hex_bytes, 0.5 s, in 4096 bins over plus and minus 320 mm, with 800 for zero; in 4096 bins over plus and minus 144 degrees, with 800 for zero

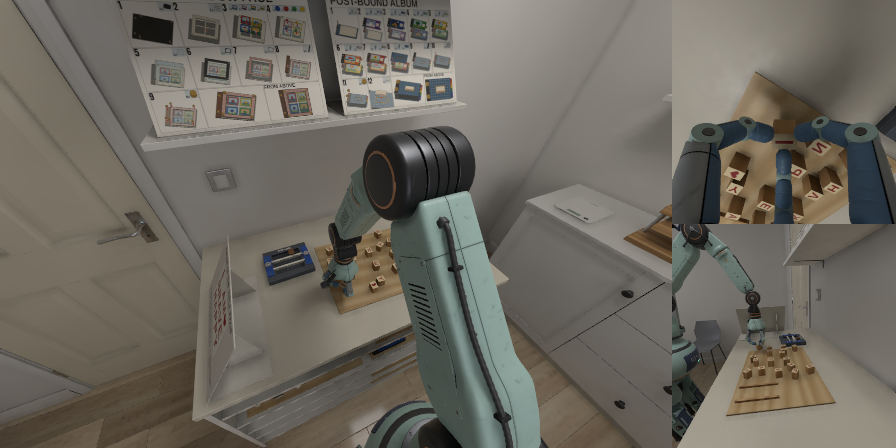R 23 667 442, 0 100 0, -38 0 93, 25, tips 0 -21 132, 18 10 132, -18 10 132. Base. Camera 722, 0 65 76, 100 0 0

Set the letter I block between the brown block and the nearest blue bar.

914A907497DF8088A8ED58008127F67E77F17EF8147F27F4800800800
